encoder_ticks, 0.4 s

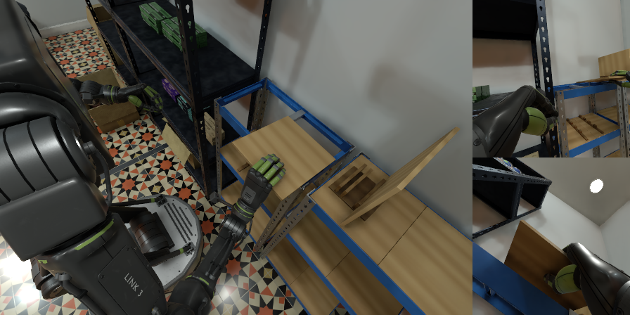R joints -5 44 -35 90 46 69 -21, 443 -269 328, 98 17 5, -7 12 99, 2, tips 17 40 124, 22 58 126, 5 56 125, -12 53 121, -27 53 108. L joints -47 43 -8 129 18 12 37, 282 153 286, 45 -67 -59, -79 1 -61, 0, tips 14 -42 123, 21 -51 125, 4 -49 125, -12 -51 122, -28 -53 110. Torso joints 466. Base. Camera 139 -453 828, 37 42 -83, 80 -60 5
1987,2554,1650,3068,2572,2834,1809,2,17,40,124,22,58,126,5,56,125,-12,53,121,-27,53,108,1511,2541,1962,3516,2251,2181,2466,0,14,-42,123,21,-51,125,4,-49,125,-12,-51,122,-28,-53,110,466,0,0,2048

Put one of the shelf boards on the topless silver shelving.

2012,2532,1632,2998,2519,2877,1813,0,14,78,102,19,31,112,5,46,120,-12,48,119,-27,53,108,1510,2542,1962,3516,2251,2182,2466,0,14,-44,122,21,-48,125,4,-49,125,-12,-51,122,-28,-53,110,466,0,0,2048
